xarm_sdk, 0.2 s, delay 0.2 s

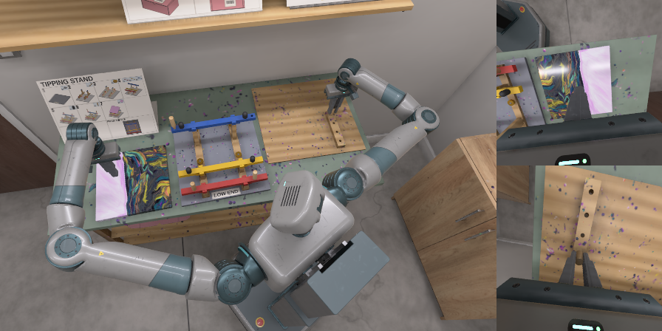R 393 -610 64, 0 0 -100, 46 89 0, 16. L 659 334 184, 0 0 -100, 46 89 0, 0. Base. Camera -43 283 1228, 35 -30 -89, -63 -77 1
right.set_servo_cartesian([393.3, -610.1, 64.1, -179.8, 0.1, 152.7])
right.set_gripper_position(109)
left.set_servo_cartesian([659.3, 334.1, 184.0, -180.0, 0.0, 152.8])
left.set_gripper_position(0)
base.move(0.0, 0.0, 0.0)

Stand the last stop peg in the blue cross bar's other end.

right.set_servo_cartesian([393.3, -610.2, 71.0, -179.9, 0.1, 152.6])
right.set_gripper_position(3)
left.set_servo_cartesian([659.1, 334.1, 184.1, -179.9, 0.0, 152.8])
left.set_gripper_position(3)
